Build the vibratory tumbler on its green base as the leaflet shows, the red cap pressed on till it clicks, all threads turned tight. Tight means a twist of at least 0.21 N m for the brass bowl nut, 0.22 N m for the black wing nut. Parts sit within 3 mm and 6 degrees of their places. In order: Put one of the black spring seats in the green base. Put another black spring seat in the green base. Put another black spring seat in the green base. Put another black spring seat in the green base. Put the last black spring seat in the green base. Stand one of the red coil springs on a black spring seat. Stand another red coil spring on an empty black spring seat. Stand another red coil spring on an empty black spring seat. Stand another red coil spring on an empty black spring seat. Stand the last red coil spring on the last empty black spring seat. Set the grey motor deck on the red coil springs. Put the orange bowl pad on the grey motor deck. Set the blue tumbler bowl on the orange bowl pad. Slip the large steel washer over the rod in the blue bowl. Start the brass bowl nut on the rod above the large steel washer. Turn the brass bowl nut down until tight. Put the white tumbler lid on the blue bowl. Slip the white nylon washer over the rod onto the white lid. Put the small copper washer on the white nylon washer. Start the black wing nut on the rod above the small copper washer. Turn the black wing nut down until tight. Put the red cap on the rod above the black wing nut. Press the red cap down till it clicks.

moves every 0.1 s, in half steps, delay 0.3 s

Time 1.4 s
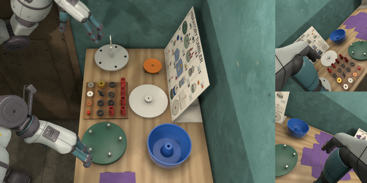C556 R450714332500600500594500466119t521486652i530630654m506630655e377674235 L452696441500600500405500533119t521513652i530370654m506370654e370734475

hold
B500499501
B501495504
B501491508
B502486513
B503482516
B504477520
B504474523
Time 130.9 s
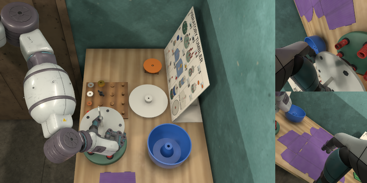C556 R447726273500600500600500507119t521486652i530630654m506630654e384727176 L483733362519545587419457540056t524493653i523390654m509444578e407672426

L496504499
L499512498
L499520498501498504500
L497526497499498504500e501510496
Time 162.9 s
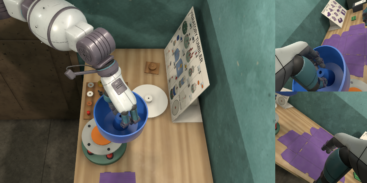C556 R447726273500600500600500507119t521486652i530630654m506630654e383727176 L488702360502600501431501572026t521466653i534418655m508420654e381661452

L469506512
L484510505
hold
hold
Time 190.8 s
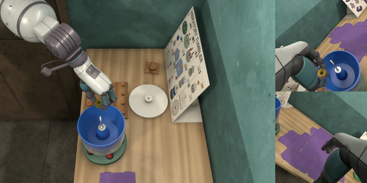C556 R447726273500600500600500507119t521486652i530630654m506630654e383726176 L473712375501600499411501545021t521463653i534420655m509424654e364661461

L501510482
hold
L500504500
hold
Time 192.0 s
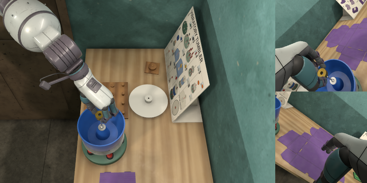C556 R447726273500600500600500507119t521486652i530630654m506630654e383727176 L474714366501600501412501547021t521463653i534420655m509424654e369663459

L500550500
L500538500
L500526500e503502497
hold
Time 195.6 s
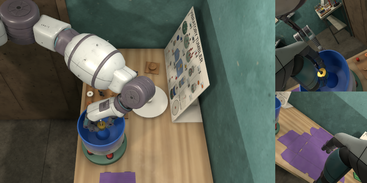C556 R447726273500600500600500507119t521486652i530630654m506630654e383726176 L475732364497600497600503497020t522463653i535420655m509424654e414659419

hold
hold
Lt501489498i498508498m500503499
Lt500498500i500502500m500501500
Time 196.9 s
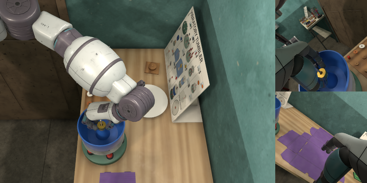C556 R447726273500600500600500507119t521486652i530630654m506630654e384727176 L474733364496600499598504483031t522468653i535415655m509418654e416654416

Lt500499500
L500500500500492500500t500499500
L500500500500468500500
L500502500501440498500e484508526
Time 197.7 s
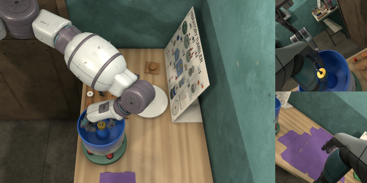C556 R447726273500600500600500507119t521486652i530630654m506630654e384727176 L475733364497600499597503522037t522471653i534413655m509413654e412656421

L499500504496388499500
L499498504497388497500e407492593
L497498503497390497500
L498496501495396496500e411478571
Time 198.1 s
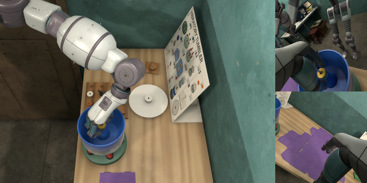C556 R447726273500600500600500507119t521486652i530630654m506630654e383727176 L475733365499600499550502586037t522471653i534413655m509413654e398657438

L498496501495412496500
L498496499497426497500
L498500499497434497500e459466525
L498498499499440498500
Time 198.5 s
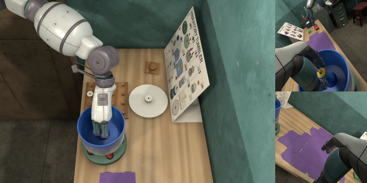C556 R447725273500600500600500507119t521486652i530630654m506630654e383727176 L475733365501600498479502598037t522471653i534413655m509413654e382652452

L498498499499446498500
L496500499499450498500
L498498499499452498500e482498511
L499498498501452498500e484524512
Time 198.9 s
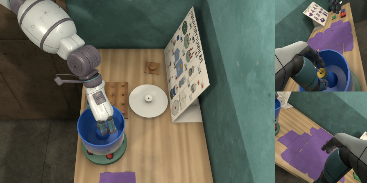C556 R447726273500600500600500507119t521486652i530630654m506630654e383726176 L475733365502600498438503579037t522471653i534413655m509413654e375644455

L498502499501448498500e486544510
L501498498501444498500
L498500499501442498500
L501498498502438499500
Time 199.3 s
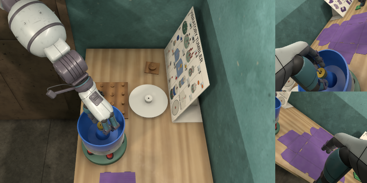C556 R447725273500600500600500507119t521486652i530630654m506630654e383727176 L474732365503600499414503551037t522471653i534413655m509413654e372647457

L501500498502428499500
L501500498502418499500e552514468
L499500496502408499500
L501498496504396499500e591510434
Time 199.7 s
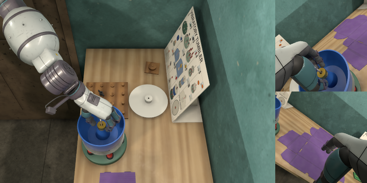C556 R447726273500600500600500507119t521486652i530630654m506630654e383727176 L474733365503600500400503506037t522471653i534413655m509413654e375652456

L501500496504390501500
L501498496506390502500e600516411
L499500496505390504500e596502406
L502500494505390504500e594462399
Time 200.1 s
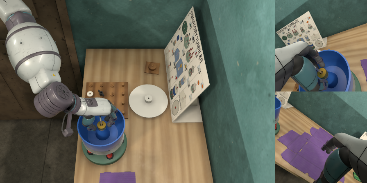C556 R447726273500600500600500507119t521486652i530630654m506630654e383726176 L474732365503600501422503438037t522471653i534413655m509413654e391656444

L501496496506400502500e576434408
L501496498505420504500e558432421
L501494498503450503500e535452448
L500498500503478503500
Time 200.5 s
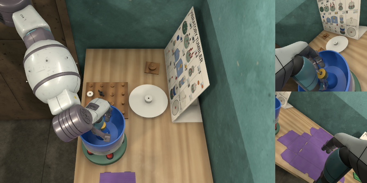C556 R447726273500600500600500507119t521486652i530630654m506630654e384727176 L474733365501600502488502401037t522471653i534413655m509413654e408650426

hold
hold
Li500503499m500501500
Lt500496500i500506499m500504500
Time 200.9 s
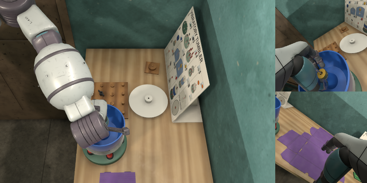C556 R447726273500600500600500507119t521486652i530630654m506630654e383727176 L474732365499600504512504401037t522471653i534413655m509413654e413644420

Lt500493500i500506500m500507500
Lt500490500i500504500
Lt500501500i500504500m500505500
Li500505500m500505500
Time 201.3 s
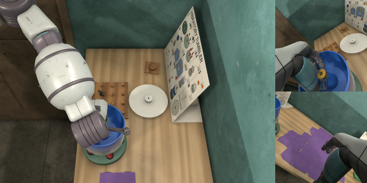C556 R447726273500600500600500507119t521486652i530630654m506630654e383727176 L474732365499600504511504401030t522468653i534418654m509417655e413644420

Lt500496499i500502500m500501500
Lt501487497i499503499m500503498
Lt501480495i499505498m500505497
Lt501480495i499506498m500506497
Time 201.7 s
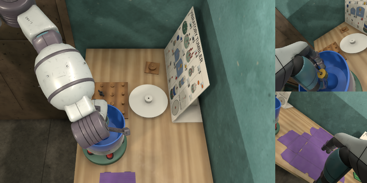C556 R447726273500600500600500507119t521486652i530630654m506630654e383727176 L474732365499600504511504401026t522468653i534422655m509422655e413644420

Li499507498
L499500502500520500500m500507498e495466503
L499500502498546499500e486448510
L499500504498574499500
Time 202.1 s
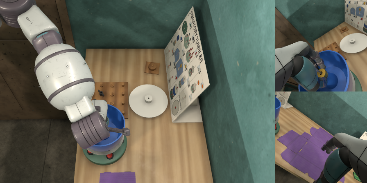C556 R447726272500600500600500507119t521486652i530630654m506630654e383727176 L474732364499600504511504401022t521465653i534422654m509422654e413644420

L499500504499598502500
L499500504500610500500
L499500504498612499500e418490590
L499500504496612499500e407492593
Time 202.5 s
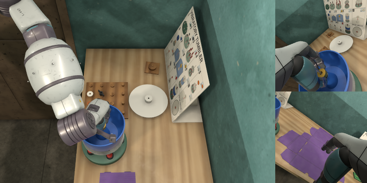C556 R447726272500600500600500507119t521486652i530630654m506630654e383727176 L474732364500600504462504408022t522465653i534422654m509422654e407636426

L499502504496612499500e402496589
L499502504496608499500
L499502502496600499500e421498560
L499502502496588499500
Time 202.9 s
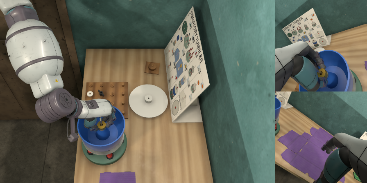C556 R447726273500600500600500507119t521486652i530630654m506630654e383727176 L474732365502600504407503464022t522465653i534421654m509423654e390634444

L499502502496570499500
L500502500496554501500e481478509
L500502500498548501500
L500502500498548501500
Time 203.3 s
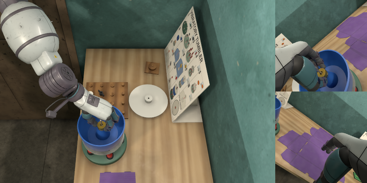C556 R447726273500600500600500507119t521486652i530630654m506630654e383727176 L474732365504600502404504527022t522464653i534421655m509422654e378633452

L501502502498546499500
L502502501498540499500e502502499
L502500501500538500500e496538511
L502500501499538502500e495562517
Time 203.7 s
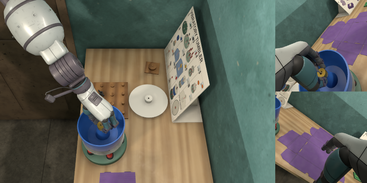C556 R447726273500600500600500507119t521486652i530630654m506630654e383727176 L474732365504600499419504558022t522464653i534421655m509422654e378626450

L502502499499538502500e492568519
L501502498498538501500
L501500498500546500500
L502502499500556500500
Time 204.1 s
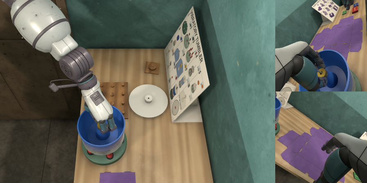C556 R447725273500600500600500507119t521486652i530630654m506630654e383727176 L475732365504600499438503578022t522464653i534421655m509422654e377636453

L502500499499564502500e532544483
L502500499499572502500
L503502497499588502500e565530453
L501502496499600502500
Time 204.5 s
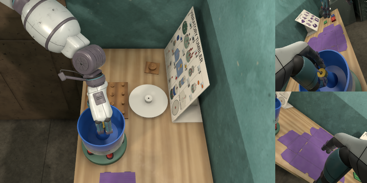C556 R447726273500600500600500507119t521486652i530630654m506630654e383727176 L475732365503600497473503596022t522464653i534421655m509422654e380647452

L501502496501608502500e592514419
L501502496504612501500
L502500494504612501500e589500406
L499502496504612501500e581484406
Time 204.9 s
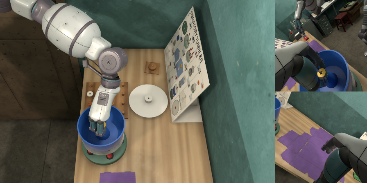C556 R447726273500600500600500507119t521486652i530630654m506630654e383726176 L475733365501600495541504591022t522464653i534421655m509422654e395653441

L499502496506612502500e570474408
L499500496506606500500
L499500498506590500500e538482443
L499500498506568502500t499484495i499509497
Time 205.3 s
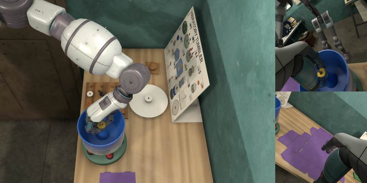C556 R447726273500600500600500507119t521486652i530630654m506630654e384727176 L475733364498600495595503531022t523464653i534421655m509423654e411651423

L500500500504536501500
L500500500
hold
Lt499487497i499507498m499504498
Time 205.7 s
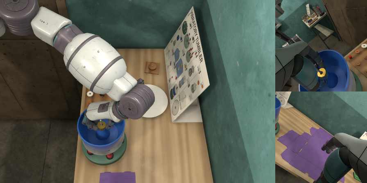C556 R447726273500600500600500507119t521486652i530630654m506630654e384727176 L474733364496600498598504483022t523464653i534421654m509423654e416649415

L500500500502500499500t499493499i499504499m499502499
Lt500498500i500501500m500501500
Lt501500500i500499500m501500500
Lt500500499m501499500
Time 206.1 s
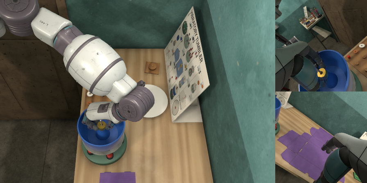C556 R447726273500600500600500507119t521486652i530630654m506630654e383727176 L474733364496600499598504482023t522465653i534421654m509423654e416648415

Lt500500499i500499500
Lt500501500i500499500m500499500
Lt500503500i500496500m500496500
Lt499506500i500494500m500491500
Lt499504500
Lt499502500m499496500
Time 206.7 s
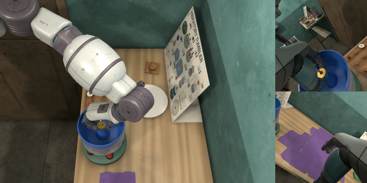C556 R447726273500600500600500507119t521486652i530630654m506630654e383727176 L474733364496600500598503482027t523467653i534419655m510421654e416648415

L500500500500492500500
L500500500500468500500i499500500e492502512
L501500502502440499500
L501500504502412499500e471510546
